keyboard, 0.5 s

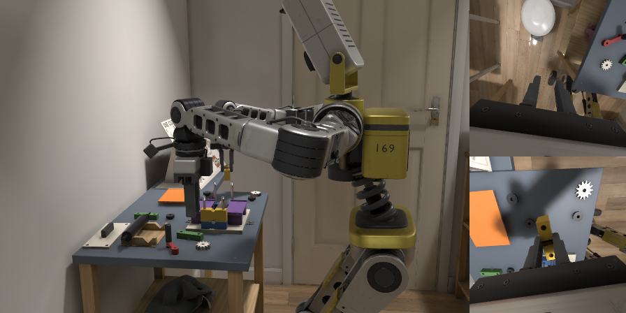R -37 389 1601, 0 100 0, 100 0 5, 20. L -99 325 972, 0 100 0, 15 0 99, 28. Base. Camera 511, -1 21 98, 100 2 0

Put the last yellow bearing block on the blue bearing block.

R> a7 r29 s82 q48 x20
